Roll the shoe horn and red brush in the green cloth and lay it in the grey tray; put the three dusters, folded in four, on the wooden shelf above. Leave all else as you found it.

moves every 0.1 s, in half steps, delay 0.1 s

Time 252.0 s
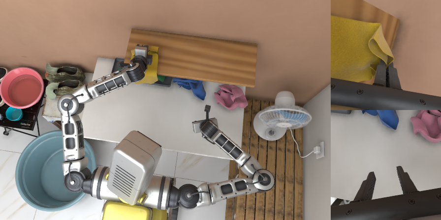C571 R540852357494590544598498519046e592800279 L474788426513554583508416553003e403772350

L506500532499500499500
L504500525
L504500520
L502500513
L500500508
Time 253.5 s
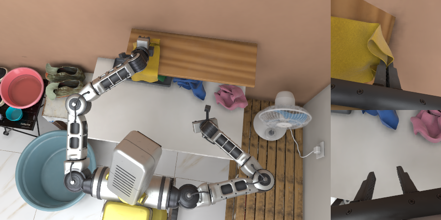C571 R540852357494590544598498519046e592800279 L476788435513554583508416554003e410774351

hold
hold
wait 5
L501498501
L502494504501500501500
L502488510503500500500
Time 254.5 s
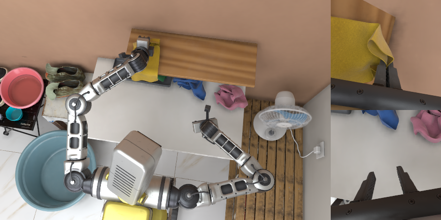C571 R540852357494590544598498519046e592800279 L476788435513554583508416554003e410774351

L502484513506500500500
L504480517510500498500
L504474520510500498500
L502470518510500498500
L502466515513500498500
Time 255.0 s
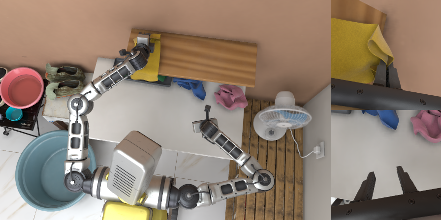C571 R540852357494590544598498519046e592800279 L476782439513548586507413548003e413773350

L502464513513500498500
L502464510513500498500
L502462507513500498500
L500462506511500499500
L500462506510500498500
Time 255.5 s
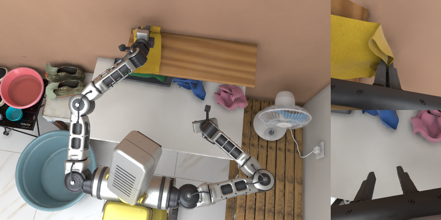C571 R540852357494590544598498519046e592800279 L477774442514539591506408539003e414772350

L500466503510500498500
L501472501508500500500
L501476501506500500500
L500484500504500498500e501488496
L500490500
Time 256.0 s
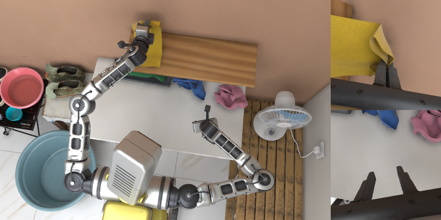C571 R540852357494590544598498519046e592800279 L477765443514532594505405532003e415769349

hold
hold
hold
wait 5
L499502499
L500506497
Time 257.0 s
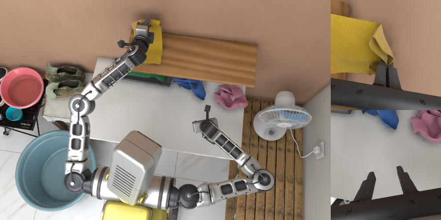C571 R540852357494590544598498519046e592800279 L477764443514531594504405531003e415768348

L500514494499498499500
L501520493
L499524489497496500500
L498528485496496502500
L502530480494498503500
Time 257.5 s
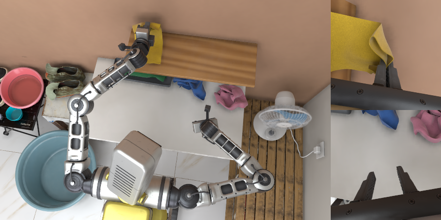C571 R540852357494590544598498519046e592800279 L477769440512532594503405532003e413769349

L503528476496498507500
L504526471498500511500
L507522466498502514500
L508520464498504520500
L511520464498506523500
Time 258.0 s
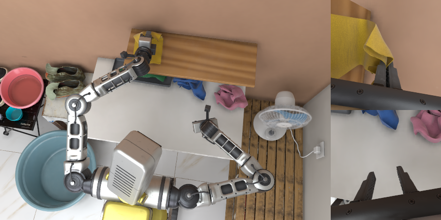C571 R540852357494590544598498519046e592800279 L478775434510536593510407535003e410770349

L513520465500506524500
L511518467501506523500
L511518470501506523500
L509518473501508523500e500486494
L510514474501508523500
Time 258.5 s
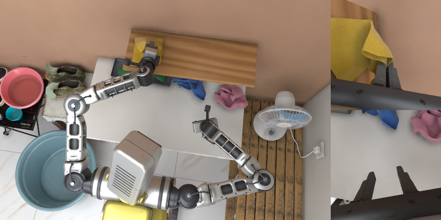C571 R540852357494590544598498519046e592800279 L481781424507537593534412533003e410767348

L509512476502508521500
L509512481501506517500
L505508488501504514500
L505504491501504511500
L503502494
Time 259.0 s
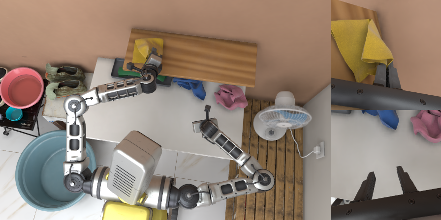C571 R540852357494590544598498519046e592800279 L483784419506537593549418530003e411766347

L501502499500502503500
L500500500
hold
hold
hold
L500502500503500500500
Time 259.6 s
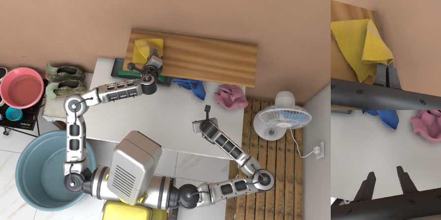C571 R540852357494590544598498519046e592800279 L483784418506537593552420529003e411765347

L500506500504500501500
L503512500509500502500
L503516500511502502500
L503518500513502506500
L503518500513502506500
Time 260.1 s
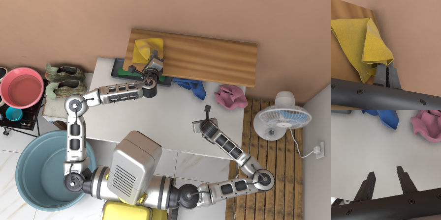C571 R540852357494590544598498519046e592800279 L484787418506531595553419523003e411766348

L501516499510504509500
L499514499509504511500
L490512502508504515500
L486510503507504520500
L478506504505504521500
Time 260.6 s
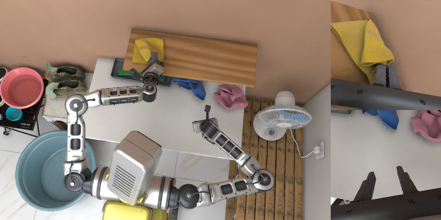C571 R540852357494590544598498519046e592800279 L483790418507523597563424514003e410768348

L476506503505504518500
L475506504503502511500
L478504504
L478502504
L479502505
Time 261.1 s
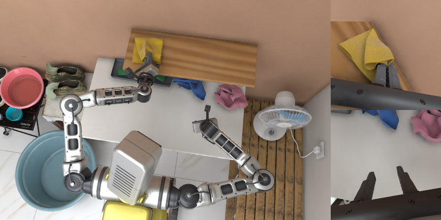C571 R540852357494590544598498519046e592800279 L477792419506520598571430510003e405767348

L479502505e484494497
L483502504
L489500501
L493502502
hold
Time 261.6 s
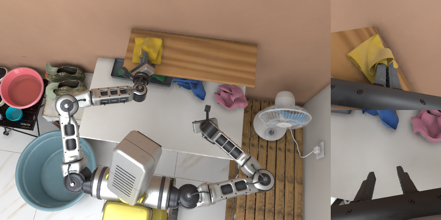C571 R540852357494590544598498519046e592800279 L472792420506520598571430510003e401767347

L499500501
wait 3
L503500500500500497500
L506500500500500494500
L510500498498498487500
L513498498498496482500
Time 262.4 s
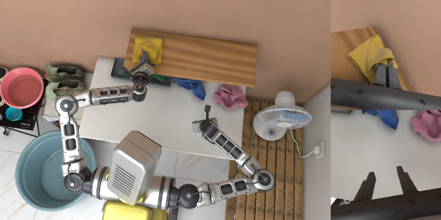C571 R540852357494590544598498519046e592800279 L472792420507520598570429510003e401767347

L515498498497494476500
L517500499499494472500
L518500498499494472500
L517500499499494472500
L515502498499494472500
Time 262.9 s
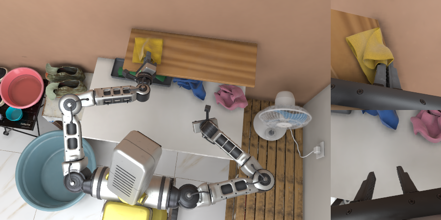C571 R540852357494590544598498519046e592800279 L476792420506521598552416515003e404770349

L514502499499494472500
L513502498499494472500
L513502498497494470500e513510504
L513504498497494470500
L514504499499494472500
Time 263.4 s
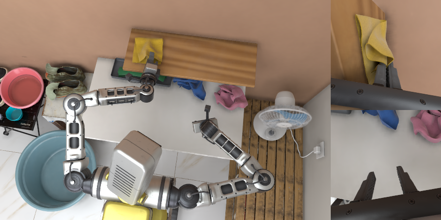C571 R540852357494590544598498519046e592800279 L480793419506521598527405519003e407774351

L513506498499494472500
L513506498499494472500
L513504498499494472500
L511504499499494472500
L511506499497494473500
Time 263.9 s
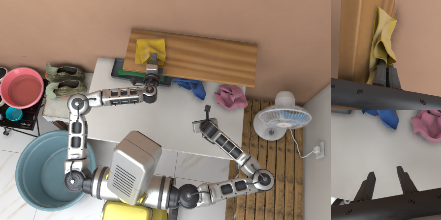C571 R540851357494590544598498519046e592800279 L484794419506521598499402521003e410779352

L510504501499496477500
L506502500499498483500
L504502498500498492500
L501502499500498497500
hold
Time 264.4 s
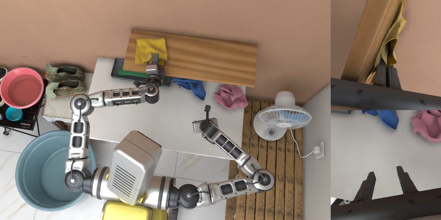C571 R540852357494590544598498519046e592800279 L486795419506521598481404522003e411782353

hold
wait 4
L496500499499500504500
L490500496498502509500
L487500494495502512500e487484496
L484500494495502514500
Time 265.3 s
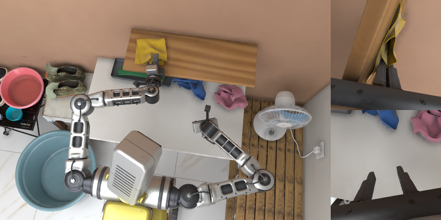C571 R540852357494590544598498519046e592800279 L485795419506522597484404522003e411782353

L483498495495502517500
L481500494494502519500
L483500492492502517500
L484502494494502513500
L486502495495502512500
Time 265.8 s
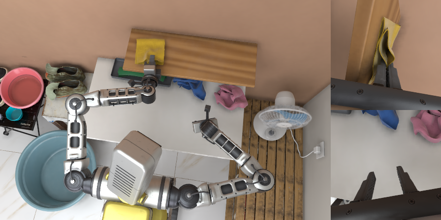C571 R540852357494590544598498519046e592800279 L480795417504528596499404528003e407778352

L489502498496500510500
L493500499497500506500
hold
hold
hold
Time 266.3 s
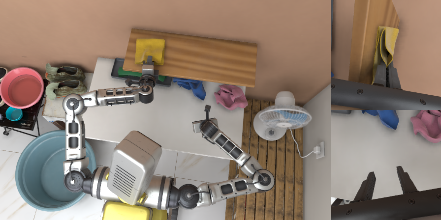C571 R540852357494590544598498519046e592800279 L478795416503531595506405531003e405777351

L500498500499500499510
L501496501500498497509
L500494503498498496500
L500494503498498496506
L500492503498498496500
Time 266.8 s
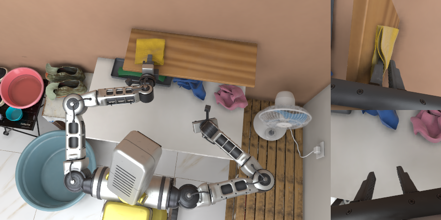C571 R540852357494590544598498519046e592800279 L478794416503532595503405532015e406776351

L501494501498500496500
hold
hold
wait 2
L499502499499498499500
L500502497497498500500
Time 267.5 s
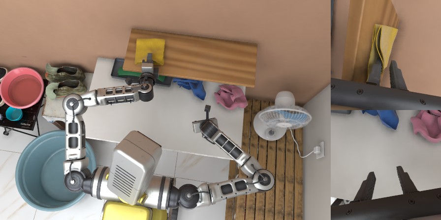C571 R540852357494590544598498519046e592800279 L478793417503532595501405532018e405776351

L501502493494500500500
L501500490492502500500
L499500486489500501500
L499500483489500501500
L500502479492500500500
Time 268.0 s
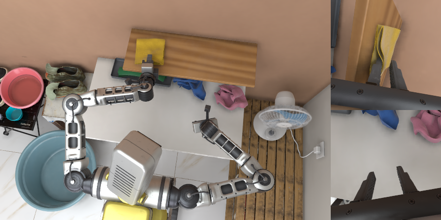C571 R540852357494590544598498519046e592800279 L478794414503538592501408538018e405776351

L499500477492500500500
L499500477
L499498475497500500500e496488496
L499496472497500500500
L499494469
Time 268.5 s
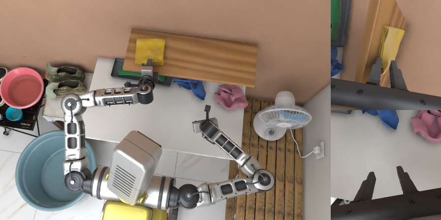C571 R540852357494590544598498519046e592800279 L478794408503544590501410544018e405774351

L497494465497500500500
L497492459497500500504
L495490455500502500500
L495488452500502500505
L495488452500504500500
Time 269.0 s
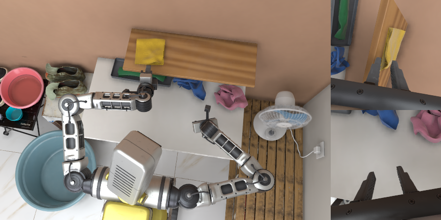C571 R540852357494590544598498519046e592800279 L477792398504545589502411545022e403771350

L495490458
L496494469500502500500
L498496482
L500498492
hold
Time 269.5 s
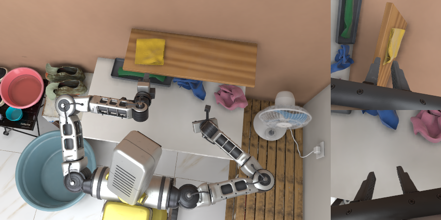C571 R540852357494590544598498519046e592800279 L476789388506545589503411545025e401769349

hold
hold
R500502503501498501500 L500504497499500499500
R503504506501496501497 L501508493496502496500
R505508510501494501500 L501514487494502492500e492504500
R505510515501492501500 L500520479490502488503e489506501
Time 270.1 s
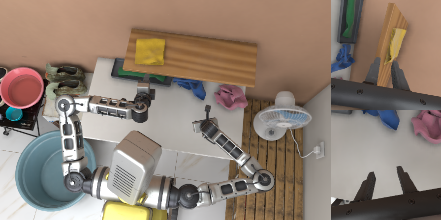C571 R540852357492589544598498521043e592800279 L476790387507546588502411546025e401770349

R505514521500488503500 L501530472485502484500
R507518525500484503496 L503536467481502480500
R507522528503482503500 L503542464479502476500
R507522531503482503500 L502544462479502473500
R507520534501482501500 L504546460479502473500
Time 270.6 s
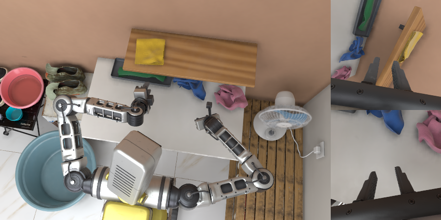C571 R542856363485589544595500532039e591801280 L477798380517556581488420558028e397775350

R506520535501482501496 L507544463479500473500
R506520535501482501500 L506544467480500471503
R506520535503482500500 L506542467480502471500
R506520535503482500500 L506542470483502471500
R506520535503484500500 L509542473483500471500
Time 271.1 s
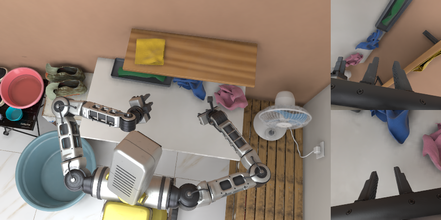C571 R543862372477588542588500548035e590804286 L478810370534564569470438572031e391786352

R505518537501484499500 L507542474482500470500
R505518537501484499496 L507542474482500470504e469546493
R503516538501484499500 L509542476482500470500
R502516537499484499500 L510540477482500470500
R500516538499484499500 L510540480482498470500
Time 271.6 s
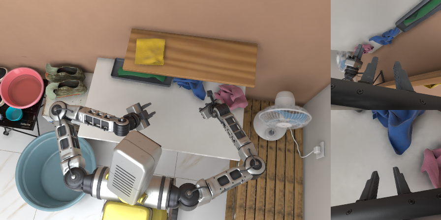C571 R544867382471587539579499561031e586807294 L480821363552562559456461581035e383799350

R499516540499484499500 L510538480484498470504
R499516537499486499500 L510536480486500471500
R497514533499488499500 L509532484486500474500
R497510527497490497500 L508526488488500478500
R498508523499492499500 L507520493489500482500
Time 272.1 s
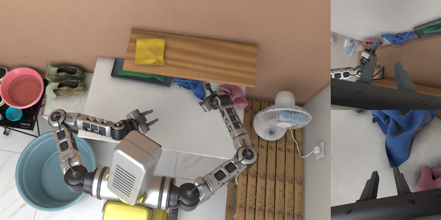C571 R544871392467588533570500571031e580810305 L483831357567554551447487584039e377815345

R499504516499494499500 L504514496492500488500
R500504508 L503508497495500493500
R502500504500498500500 L501504499
R501500501
hold
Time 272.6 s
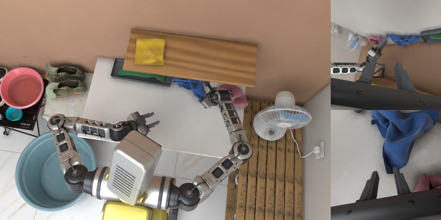C571 R544872396466589530566500575031e576811309 L484834356572550547447497585039e374820342

hold
R499504501
R497508503
R496514504
R495520506
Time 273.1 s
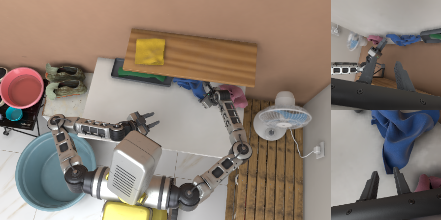C571 R544873396466589530566500575031e575812310 L484835356572550547447497585039e374820342

R492524509
R491526510
R491526510
R492524509
R495516506
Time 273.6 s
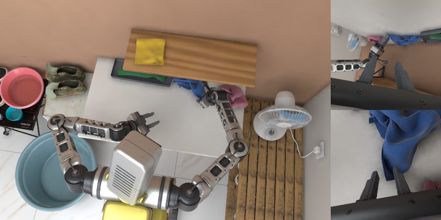C571 R542879399466589530566500575031e572815313 L484835356572550547447497585039e374820342

R497508503
hold
hold
R500500500501500499496
hold
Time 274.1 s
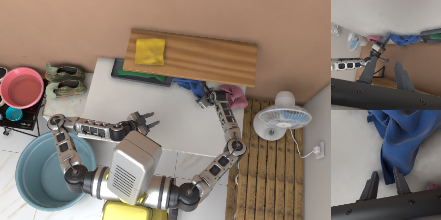C571 R541881399466589530566500575031e571816314 L484834356572550547447497585039e374820342

R500500500500500500495
hold
hold
hold
R500500500500500500496
